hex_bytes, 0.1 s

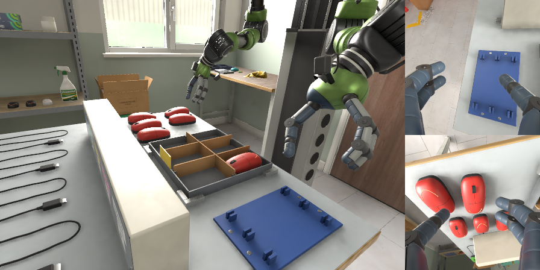R -31 231 879, -31 92 -24, 45 -8 -89, 68, tips 0 -43 146, 12 42 147, -12 42 147. L 192 160 303, -34 76 -56, -57 30 76, 79, tips 0 49 146, 12 -48 146, -12 -48 147. Camera 333, 2 41 91, 100 -4 0

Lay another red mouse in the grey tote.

7D38088568148A88078A480083C7F38007D87FA8007D87FA8008008008008008005DA800800800800800800800800800
